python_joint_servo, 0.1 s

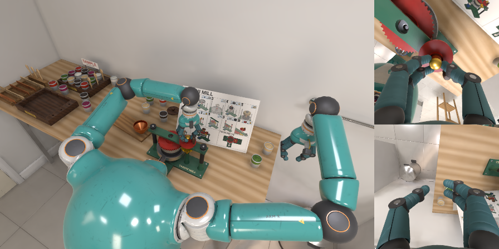R joints 103 98 -65 93 109 -111 -76, 399 -451 312, 0 0 -100, -15 99 0, 27, tips 0 -23 146, 12 21 146, -12 22 147. L joints 110 33 -64 99 -77 99 41, 378 -35 215, 0 -1 -100, 64 -77 0, 13, tips 0 15 145, 12 -18 146, -12 -11 145. Torso joints 469. Base. Camera -187 -289 926, 64 30 -71, 45 -89 3
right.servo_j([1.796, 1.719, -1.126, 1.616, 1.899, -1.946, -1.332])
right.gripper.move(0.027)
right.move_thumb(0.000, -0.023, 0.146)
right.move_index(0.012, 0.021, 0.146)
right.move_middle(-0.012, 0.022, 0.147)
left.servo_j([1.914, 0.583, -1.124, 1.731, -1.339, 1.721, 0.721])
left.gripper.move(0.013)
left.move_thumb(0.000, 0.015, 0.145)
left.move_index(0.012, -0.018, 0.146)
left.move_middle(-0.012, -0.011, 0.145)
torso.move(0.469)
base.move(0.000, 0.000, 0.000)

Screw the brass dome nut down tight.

right.servo_j([1.798, 1.715, -1.126, 1.615, 1.898, -1.947, -1.328])
left.servo_j([1.912, 0.593, -1.124, 1.732, -1.345, 1.726, 0.713])
left.gripper.move(0.000)
left.move_thumb(0.000, 0.010, 0.142)
left.move_index(0.012, -0.011, 0.144)
left.move_middle(-0.012, -0.008, 0.144)
